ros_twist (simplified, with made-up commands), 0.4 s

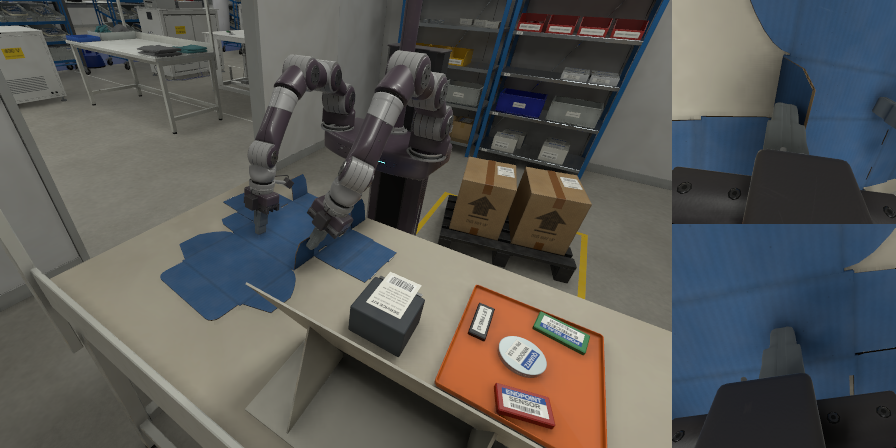R 576 -54 17, 14 0 -99, 2 -100 1, 0. L 574 152 69, 20 -37 -91, 1 -93 38, 0. Base. Camera 1081 608 592, -66 -50 -56, -63 78 4

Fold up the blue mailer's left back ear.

right_twist: {linear: {x: 0.002, y: -0.021, z: 0.016}, angular: {x: -0.01, y: 0.02, z: 0.00}}
right_gripper: {position: 0.000}
left_twist: {linear: {x: 0.003, y: -0.115, z: -0.044}, angular: {x: 0.40, y: 0.13, z: -0.03}}
left_gripper: {position: 0.000}
cmd_vel: {linear: {x: 0.000, y: 0.000}, angular: {z: 0.000}}
